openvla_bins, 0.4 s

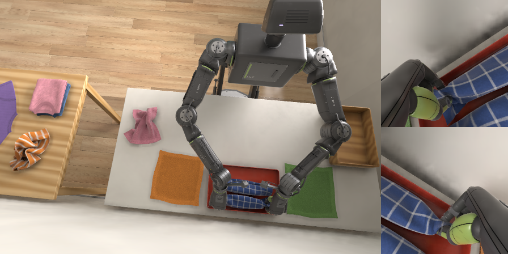R 151 362 1041, 9 26 96, -11 96 -25, 0, tips 15 40 125, 16 53 126, 6 45 63, -10 43 56, -22 42 51. L 375 380 1034, -8 25 96, 10 -96 26, 0, tips 16 -44 122, 16 -60 125, 7 -45 62, -10 -43 56, -22 -42 51. Base. Camera 1125, 0 -29 -96

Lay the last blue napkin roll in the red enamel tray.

128 127 128 124 128 127 81 125 81 141 121 174 142 128 128 136 128 126 135 128 127 134 128 129 128 126 128 128 78 125 169 139 124 91 140 128 129 134 128 130 133 128 129 132 128 128 128
